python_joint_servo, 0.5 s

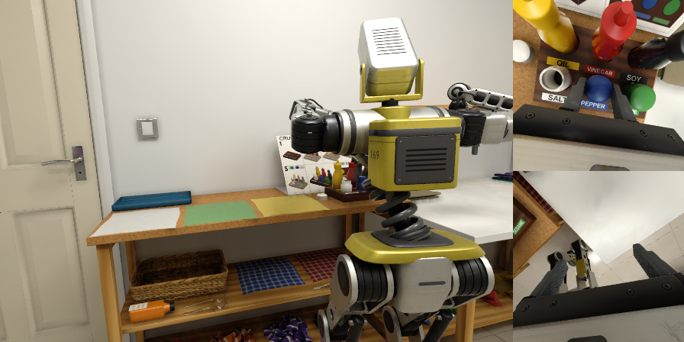R joints 101 94 -72 131 -70 112 -124, 260 -360 192, 0 0 -100, -26 -97 0, 110. L joints 106 -4 -106 94 -96 80 -69, 411 -81 81, 37 8 -93, 20 -98 0, 42. Torso joints 348. Base. Camera -730 395 301, 99 -3 -15, -4 -100 -4
right.servo_j([1.759, 1.640, -1.253, 2.294, -1.230, 1.949, -2.164])
right.gripper.move(0.110)
left.servo_j([1.843, -0.078, -1.844, 1.645, -1.683, 1.392, -1.209])
left.gripper.move(0.042)
torso.move(0.348)
base.move(0.000, 0.000, 0.000)

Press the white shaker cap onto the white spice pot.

left.servo_j([1.849, -0.076, -1.837, 1.648, -1.677, 1.398, -1.209])
left.gripper.move(0.052)
